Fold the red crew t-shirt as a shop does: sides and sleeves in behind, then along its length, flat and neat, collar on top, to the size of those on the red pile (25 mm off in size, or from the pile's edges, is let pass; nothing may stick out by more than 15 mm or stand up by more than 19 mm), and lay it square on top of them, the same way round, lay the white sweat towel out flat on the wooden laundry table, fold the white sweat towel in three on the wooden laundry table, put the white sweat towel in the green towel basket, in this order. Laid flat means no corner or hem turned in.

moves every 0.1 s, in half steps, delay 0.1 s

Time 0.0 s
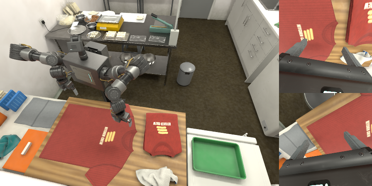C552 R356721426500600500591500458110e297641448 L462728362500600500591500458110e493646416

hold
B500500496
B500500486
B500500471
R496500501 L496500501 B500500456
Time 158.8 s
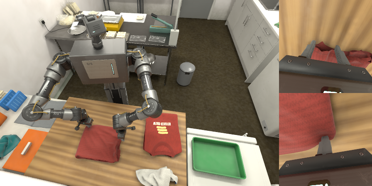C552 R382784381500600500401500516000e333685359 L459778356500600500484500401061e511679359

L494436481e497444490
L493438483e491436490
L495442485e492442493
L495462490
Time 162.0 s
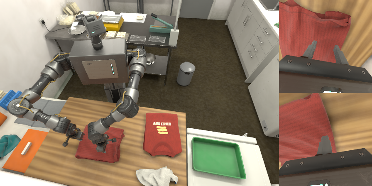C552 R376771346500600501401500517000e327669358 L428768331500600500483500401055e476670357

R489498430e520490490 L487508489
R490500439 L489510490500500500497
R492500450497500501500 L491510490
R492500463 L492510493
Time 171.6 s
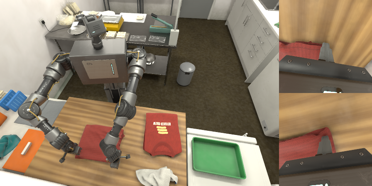C552 R372784325500600500401500517000e335676356 L451783309501600500483500401000e472685361

hold
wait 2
L501506498
L501510498
L500512500
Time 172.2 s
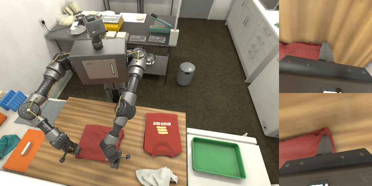C552 R373784325500600500401500517000e335676356 L451784309501600500483500401000e471685361

hold
L500506500
hold
hold
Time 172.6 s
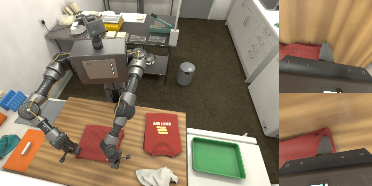C552 R372784325500600500401500517000e335676356 L451785309501600500483500401000e470687362

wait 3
L498504499
L496504501
L494504500
L491504501
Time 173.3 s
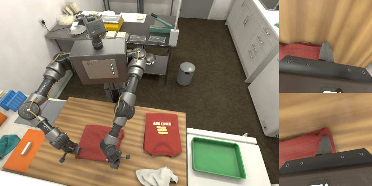C552 R373784325500600500401500517000e335676356 L451785309501600500483500401000e470687362

L487506502
L486504503
L484504503
L485504501
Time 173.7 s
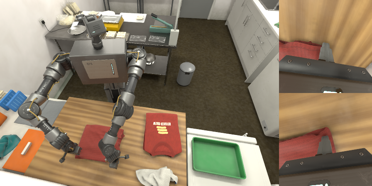C552 R372784325500600500401500517000e335676356 L449785310501600500483500401000e468688363

L487504502
L489504502
R500510500 L491504501
L494504500
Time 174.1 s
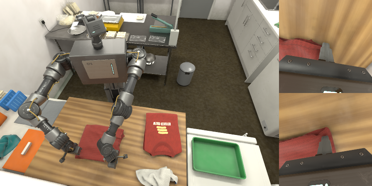C552 R372784325500600500401500517000e335676356 L447785310501600500483500401000e465688364

R499508502
hold
hold
R500508500
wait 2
R500502500503502499500 L498500499
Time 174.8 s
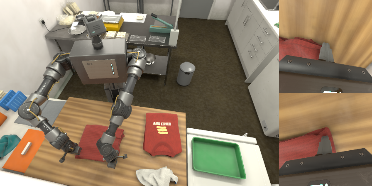C552 R372784325500600500401500517000e335676356 L446785310501600500483500401000e465688364

R500492500503504499500 L498492499499500502500
R500486500501508498500 L498484499
R500480500500512500510 L500476500499500502510
R501474503500516500506 L499470504500500500506
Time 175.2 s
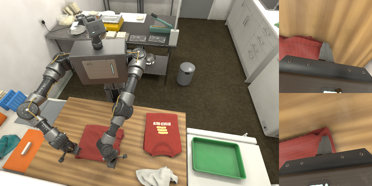C552 R372782325500600500402500521000e334676356 L446783310500600500483500401000e467686362

R501470504500520500508 L501466503500500500508
R501468504500524500500 L499464504
R499468504500526500509 L499464502500500500505
R501472503500528500500 L497470503
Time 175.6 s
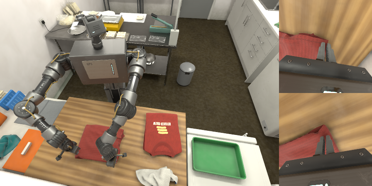C552 R373776326500600500406500535011e332673356 L446776310500600500483500401011e472680360

R502480507502530501509 L499478504500500500509
R504488512502532501500 L494488511
R505494517500532500516 L491492514500498500516
R506496524500534500500 L486496522
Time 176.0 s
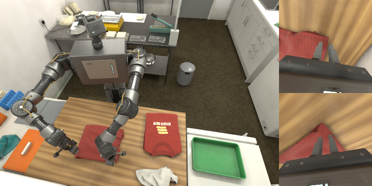C552 R373772328500600501415500553027e330671357 L445772312500600500483500401026e476676358

R507498532500536500521 L482496532500500500521
R513496541500536500500 L479498541
R513498547500536500525 L477498547502500501525
R515498552500538500500e492502504 L475498552
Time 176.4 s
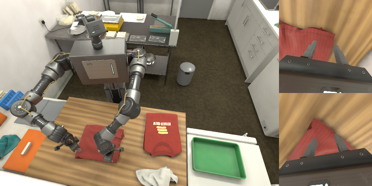C552 R375771334500600500431500572062e327673358 L441772318500600500483500401061e479674357

R514498554502538501523e494508504 L474498554500500500524
R516498550500538500500e497508503 L474498554
R514500550500538500516 L476498553500500500516
R513498545500536500500 L478498549
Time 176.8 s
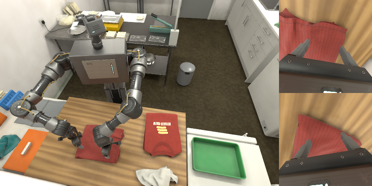C552 R378771345500600500452500588099e326674359 L436771329500600500484499401099e482674357

R512498543502536501505 L479500546502500501505
R509500533502534501500 L485500537
R508502524500534500500 L489500530
R507504517500532500500 L494504521
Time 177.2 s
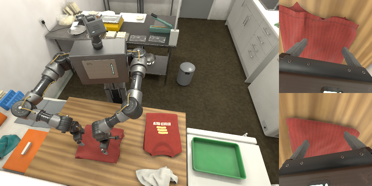C552 R380771352500600500475500597110e325677360 L432771337500600500484500401110e483674357

R504508512500530500500 L496508516
R503514510500530500500 L499516515
R502520507500530500500 L500522513
R502524505500526500500 L500526511
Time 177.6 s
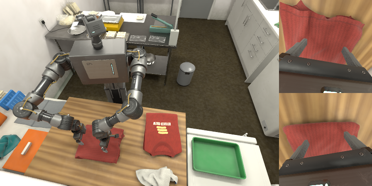C552 R381773355500600500497500600110e326679360 L431773340500600500484500401110e483676357

R501526504500522500500 L500524506
R501524503500518500500 L501522504
R499520502500514500500 L499518504
R499514502500510500500 L499514504
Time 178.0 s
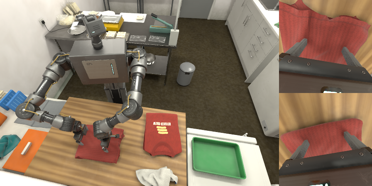C552 R381778355500600500512500599110e326683361 L431778342500600500484500401110e482679358

R499510502500508500500 L500510500
hold
R502502501500502500500 L500502500
hold
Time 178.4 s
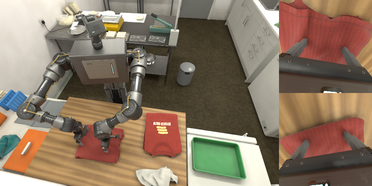C552 R381780355500600500516500599110e326685361 L431780342500600500484500401110e482681358

hold
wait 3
L502498501
hold
hold
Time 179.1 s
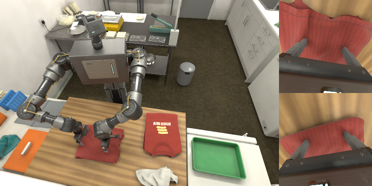C552 R381780356500600500516500599110e326685361 L431780342500600500484500401110e482681358

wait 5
R500504500 L500506500
R500512500 L500512500
R500518500 L499518502
R500520500 L499520502
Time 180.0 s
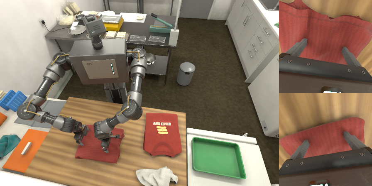C552 R381781355500600500516500599110e326686362 L431781342500600500484500401110e482682358

R500516500 L500518500
L502512501
L502508501
hold
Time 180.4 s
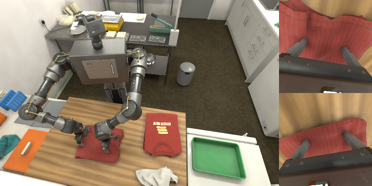C552 R381783355500600501516499599110e327688362 L431783342500600500484500401110e481684359

R500504500
R500506500
hold
hold
hold
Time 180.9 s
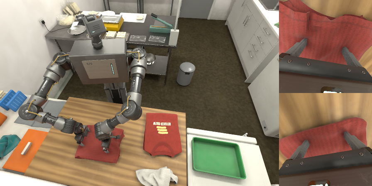C552 R381783356500600501516499599110e327688362 L431784342499600500484500401110e481684359

L500506500
hold
L502506501
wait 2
R501506498
R499506496500496500500 L503506503501496498500
R500506489498492499500 L504506506501492498500
R500504483498486499500 L507506509501486498500
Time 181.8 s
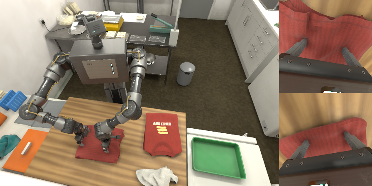C552 R381784355500600501516499599110e327688362 L431784342500600500484500401110e481684359

R502506477498482499500 L510506512503480499500
R505506470499476502500 L515506516502476501500
R507504464499472502500 L516508521500472500500
R512504462497470501500 L518508521500470500500
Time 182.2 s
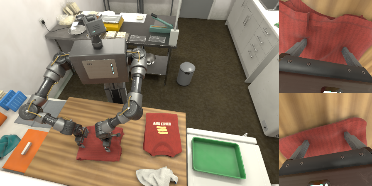C552 R381784352500600501504499600110e328687361 L433784344500600500496500400110e484685359

R514506462498470499500 L518506521503470499500
R517506464498470499500 L518508521503470499500
R517504464498470499500 L517508523503470499500
R522504463498470499500 L517506523501468498500
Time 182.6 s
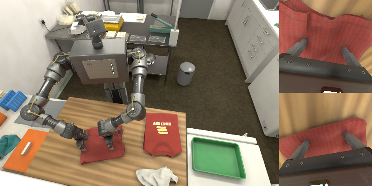C552 R384784345500600501484499599110e333685359 L436784348500600500516500401110e488687360

R524506464498470499500 L517508523501470498500
R524506468498472499500 L517508519500474500500
R520506473498478499500 L514506516502478501500
R518504479498484499500 L510506512503482499500
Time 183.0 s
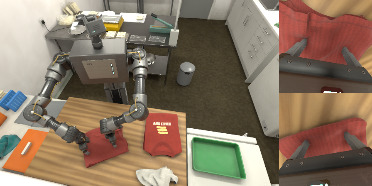C552 R388784339500600501465499594110e339684357 L438784352500600499535499406110e493690360

R512506485498488499500 L507508509503488499500
R507506492
hold
hold
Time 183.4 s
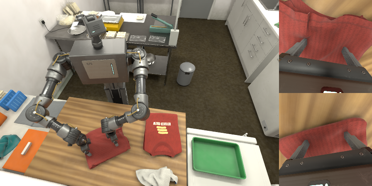C552 R390784336500600501457500590110e342684356 L439784353500600500543500410110e494691361

R501506496
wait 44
R505506493498498499500 L504506506503496499500
R509506488498494499500 L505506508503492499500
R514506484498488499500 L509508512502488501500
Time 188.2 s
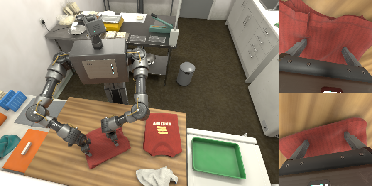C552 R391784336500600500456500590110e342684356 L440784354500600500544500410110e494691361

R518506481498484499500 L510508512500484500500
R525506477498480499500 L512506515501480498500
R529506472498478499500 L513506517503476499500
R539506469498472499500 L515508518503472499500
